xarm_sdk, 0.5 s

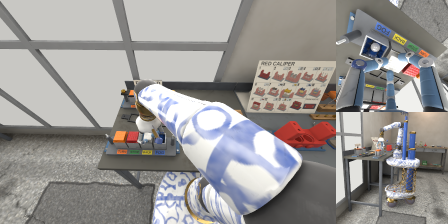R 276 237 972, 3 11 -99, 2 99 11, 34, tips 0 -18 142, 26 9 144, -28 10 145. Base. Head 0 50. Camera 17 151 1440, 64 0 -77, 0 -100 0
arm.set_servo_cartesian([275.6, 236.6, 971.6, 173.6, 1.3, 178.8])
arm.set_gripper_position(202)
arm.move_thumb(0.0, -17.8, 142.3)
arm.move_index(26.0, 8.8, 144.2)
arm.move_middle(-27.7, 10.0, 145.1)
base.move(0.0, 0.0, 0.0)
head.move(0.1, 50.1)

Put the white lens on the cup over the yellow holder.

arm.set_servo_cartesian([274.6, 237.0, 966.9, 173.6, 1.4, 176.9])
arm.set_gripper_position(114)
arm.move_thumb(0.0, -17.5, 141.6)
arm.move_index(12.4, 7.2, 140.0)
arm.move_middle(-13.0, 7.2, 140.0)
base.move(-0.1, -0.2, 0.0)
